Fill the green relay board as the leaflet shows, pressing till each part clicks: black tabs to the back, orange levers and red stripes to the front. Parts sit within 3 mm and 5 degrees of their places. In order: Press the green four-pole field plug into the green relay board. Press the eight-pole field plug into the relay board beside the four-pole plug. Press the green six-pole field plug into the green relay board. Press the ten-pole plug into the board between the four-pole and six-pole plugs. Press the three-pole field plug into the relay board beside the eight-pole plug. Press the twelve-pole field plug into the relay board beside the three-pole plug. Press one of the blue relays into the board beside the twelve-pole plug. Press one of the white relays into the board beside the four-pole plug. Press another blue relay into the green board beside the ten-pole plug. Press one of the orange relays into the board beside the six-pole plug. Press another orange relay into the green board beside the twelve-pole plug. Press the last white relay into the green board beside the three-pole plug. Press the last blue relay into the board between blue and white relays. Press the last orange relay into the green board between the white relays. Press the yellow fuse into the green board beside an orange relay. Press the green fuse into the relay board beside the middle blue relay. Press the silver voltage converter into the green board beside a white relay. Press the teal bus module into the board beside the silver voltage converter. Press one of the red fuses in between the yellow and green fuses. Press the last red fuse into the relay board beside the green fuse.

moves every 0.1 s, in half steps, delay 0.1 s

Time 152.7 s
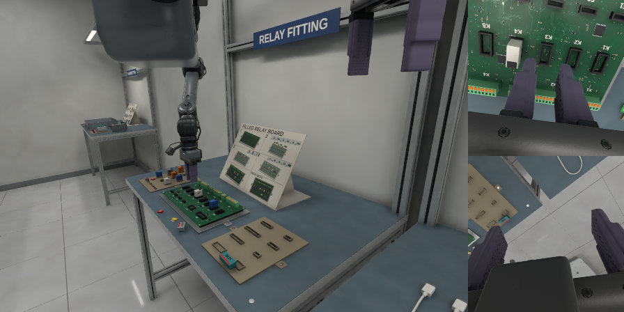C516 R549499334500600500513500401094e498393292 L452592486499600500442500582024e454479553

L420504595
L420506595
L420508593
L420510593
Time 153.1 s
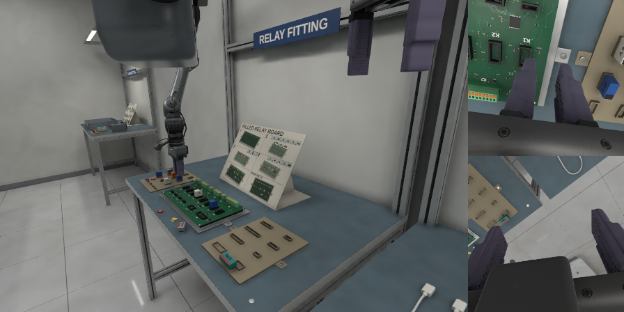C516 R549499334500600500513500401094e498393292 L435593507500600500442500582024e447466557

L420510593
L418512594
L420516593
L423518590
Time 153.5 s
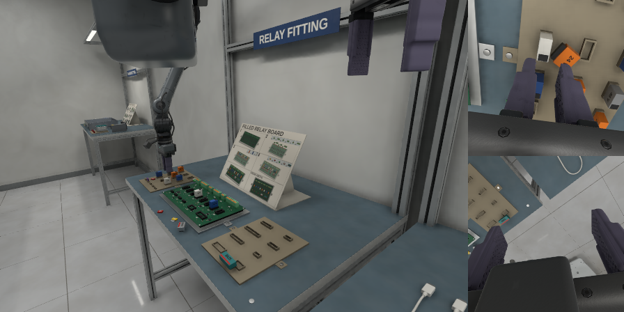C516 R549499334500600500513500401094e498393292 L416596528500600500442500582024e444461557

L426520587
L439518573
L456512549
L477508526
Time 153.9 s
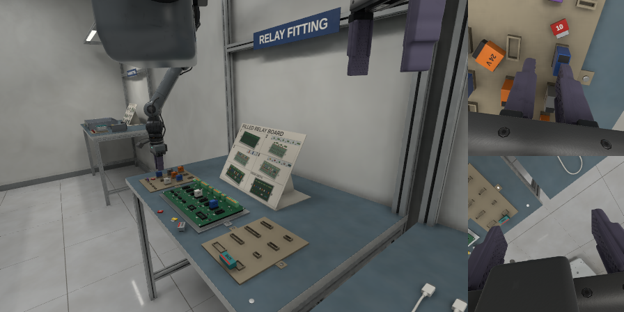C516 R549499334500600500513500401094e498393292 L402600546500600500442500582024e442467556

L493504511
hold
hold
hold
L500506500
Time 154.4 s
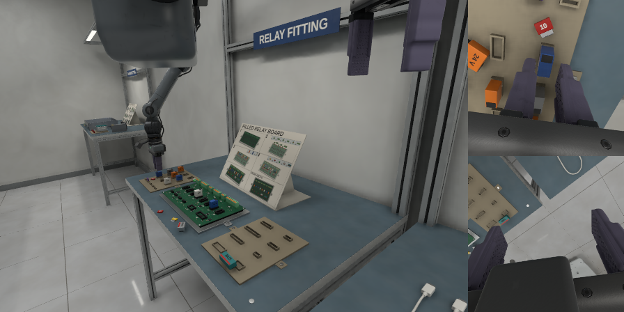C516 R549499334500600500513500401094e498393292 L400600548500600500442500582024e441468555

L500512500
L499520498
L499526498
L499526498
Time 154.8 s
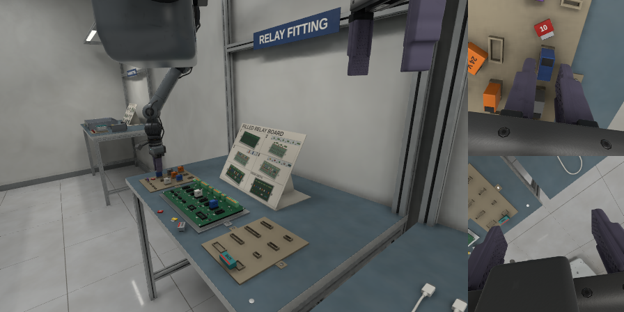C516 R549499334500600500513500401094e498393292 L400603548500600500442500582024e441471555

L499524498
L500516500
L500510500500500500476
hold
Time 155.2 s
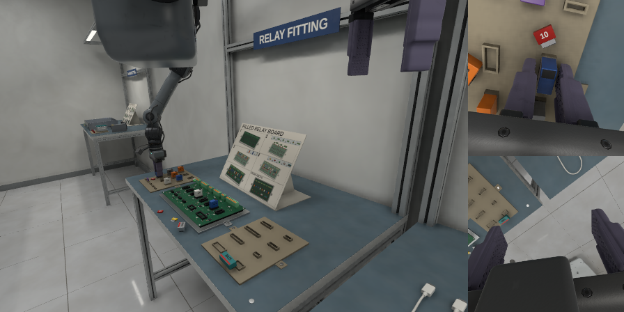C516 R549499334500600500513500401094e498393292 L400608547500600500442500582024e440475553

hold
hold
hold
hold
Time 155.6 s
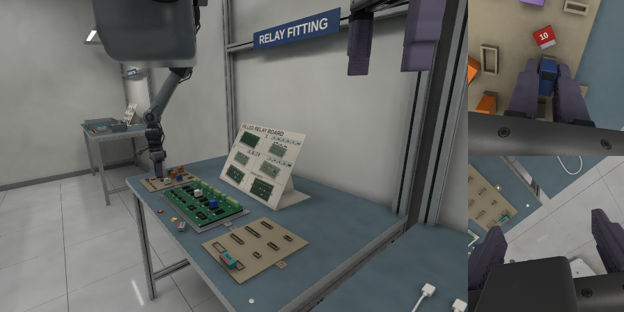C516 R549499334500600500513500401094e498393292 L400609547500600500442500582015e440476553

L500498500
L502490499500502500500
L503480497500506500500
L512470486500522500500
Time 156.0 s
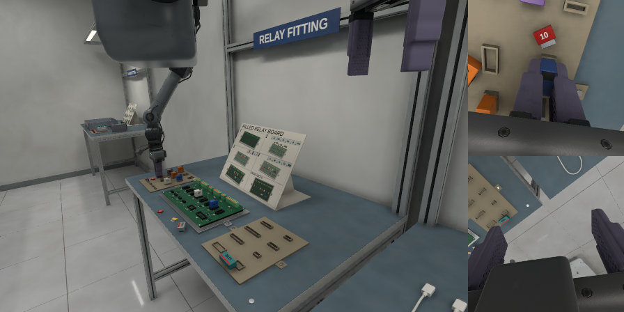C516 R549499334500600500513500401094e498393292 L400608547500600500443500582014e440475553

L523462474500544500500
L536464460500566500500
L547470448500584500500
L551476443500594500500
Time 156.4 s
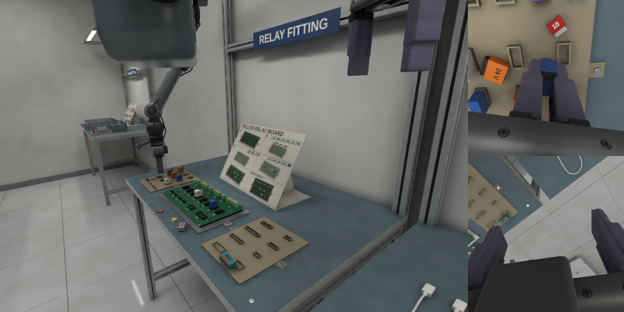C516 R549499334500600500513500401094e498393292 L405600542500600500471500596014e442467556

L551480443498596499500
L551486443498594501500
L553492442500594500500
L553496442500596500500
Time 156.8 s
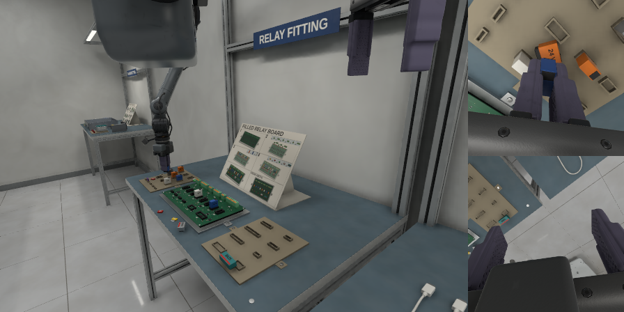C516 R549499334500600500513500401094e498393292 L416596529500600500542500591014e444461557

L551496443500596500500
L551496443499596498500
L551496443499596498500e515516500
L553500442500594500500
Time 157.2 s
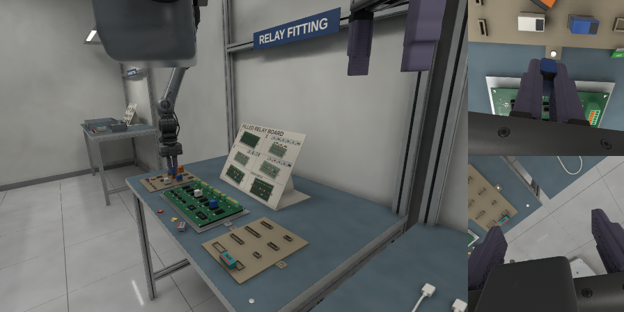C516 R549499334500600500513500401094e498393292 L428595516500600500592500539014e445462557

L555504441500594500500
L549510441500596500500
L550516445500594500500
L549520448500588500500
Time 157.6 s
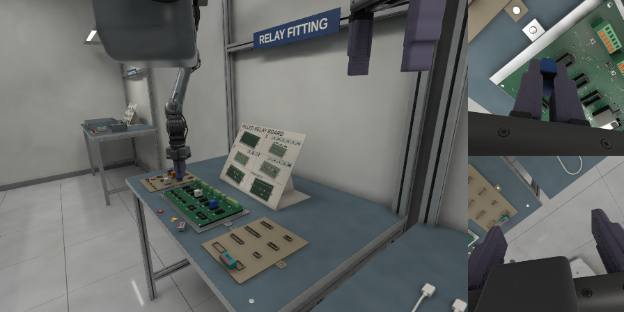C516 R549499334500600500513500401094e498393292 L440595503500600500594500467014e449469556

L542522454500576500500
L528520468500552500500
L514516483500528500500
L506508494500512500500e516510497
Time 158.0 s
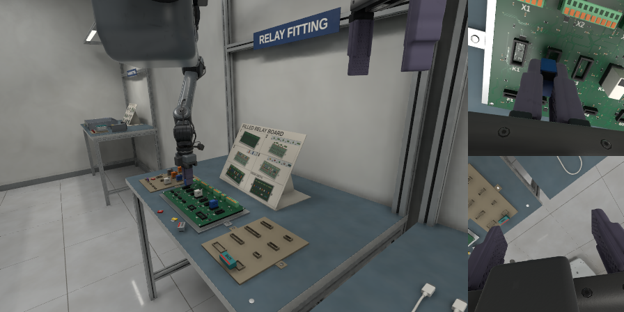C516 R549499334500600500513500401094e498393292 L449600493500600500562500422014e454478554

Le513502500
hold
hold
L498504501
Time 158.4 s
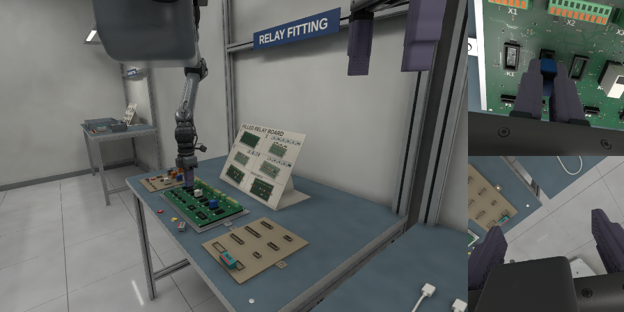C516 R549499334500600500513500401094e498393292 L450601492500600500558500418014e456480553

L500508500499500502500
L500512500
L500516500
L498516499
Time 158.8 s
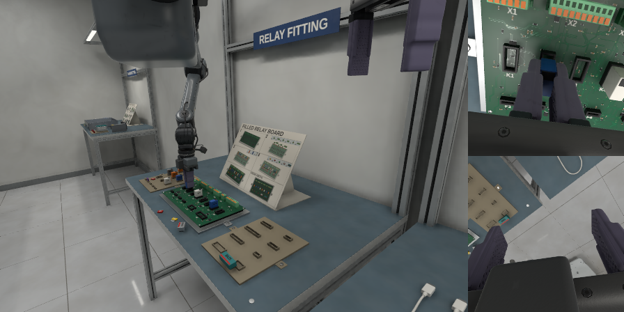C516 R549499334500600500513500401094e498393292 L449603492499600499558500418014e457481553

L500516500
L500518500
L498520501500500500500
hold
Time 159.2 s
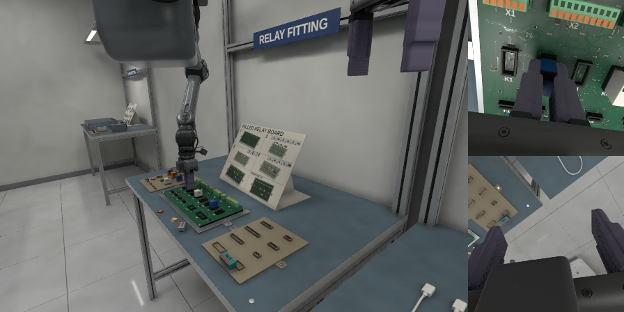C516 R549499334500600500513500401094e498393292 L449605492499600499558500418014e457482552

hold
L498506501
L498500501
hold
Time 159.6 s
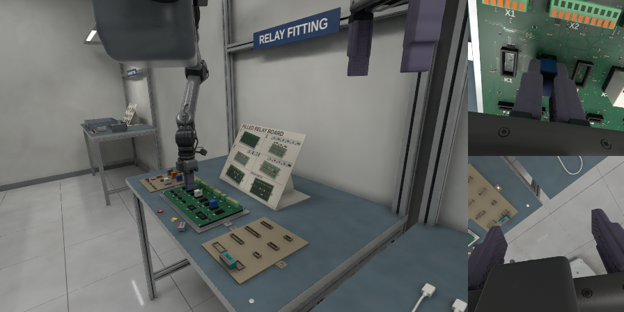C516 R549499334500600500513500401094e498393292 L449605492500600499558500418014e457482552

hold
hold
L498498501501500502510
hold
hold
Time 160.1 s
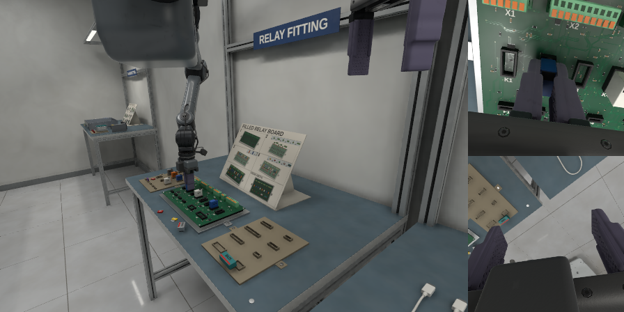C516 R549499334500600500513500401094e498393292 L449605492499600500558500419014e457482552

hold
hold
L500500500
L501496498
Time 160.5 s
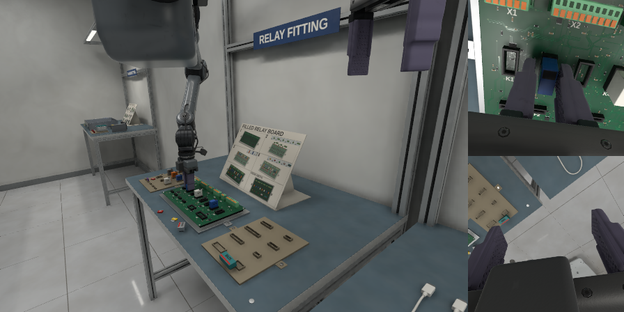C516 R549499334500600500513500401094e498393292 L449605493499600500558500418024e457482552

L501486498
L501472502
L499458504
L495454516
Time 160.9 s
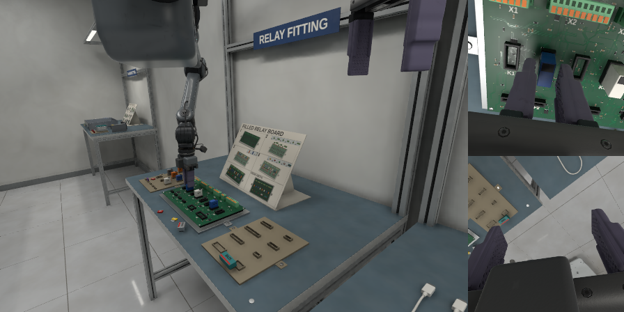C516 R549499334500600500513500401094e498393292 L449600493499600500558501418024e456479553

L487460540
L477472568
L468488593499500498500
L462498608
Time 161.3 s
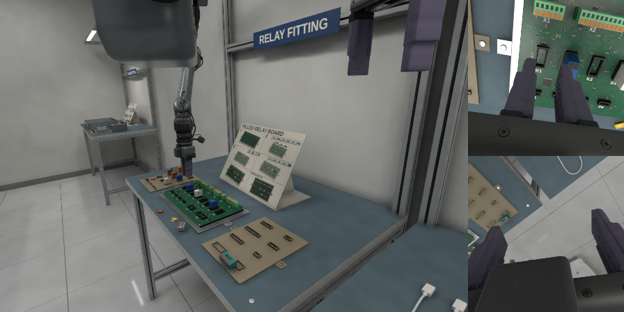C516 R549499334500600500513500401094e498393292 L445592504499600500558500418024e451467557

L459504613
L462510614
L462512614
L461512612
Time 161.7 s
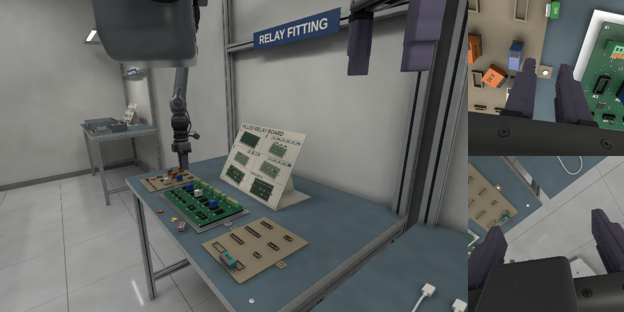C516 R549499334500600500513500401094e498393292 L437594529499600499558500418024e446454558

L461514612502502499500
L462520610
L462524603
L472520586
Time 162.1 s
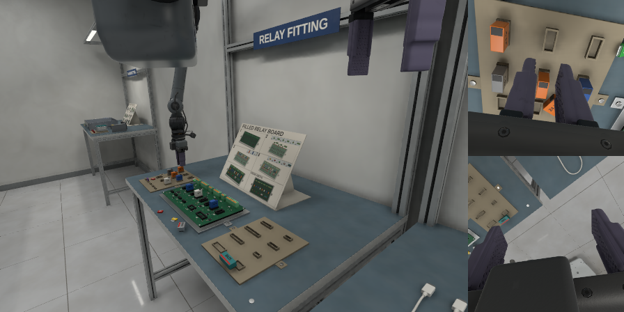C516 R549499334500600500513500401094e498393292 L428598554500600500557500418024e445453558

L480514558
L489508533
L495504512
hold
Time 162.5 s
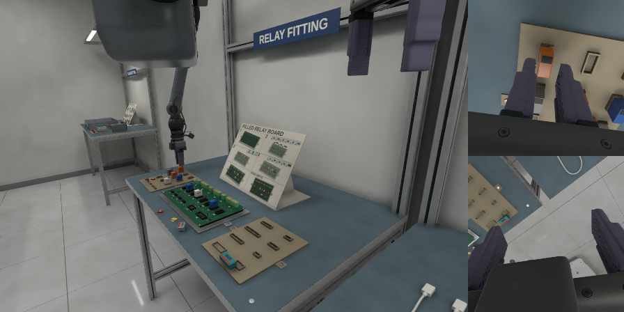C516 R549499334500600500513500401094e498393292 L424600565500600500557500418024e446458558

hold
hold
L500504500
L500510500
L499518498
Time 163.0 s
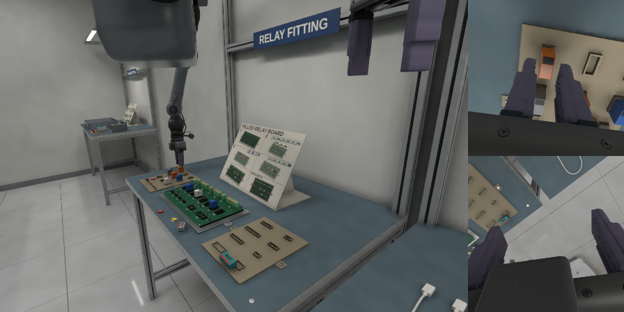C516 R549499334500600500513500401094e498393292 L424601565500600500557500418024e446459558

L499522498500498500500
L499522498
L500520500
L500514500
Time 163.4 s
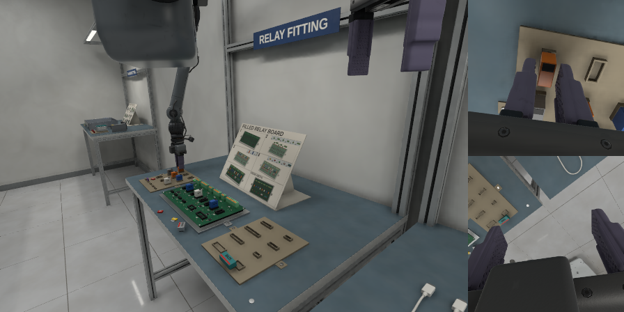C516 R549499334500600500513500401094e498393292 L424606565500600500558500418024e447463557

L500508500500500500476
hold
hold
hold
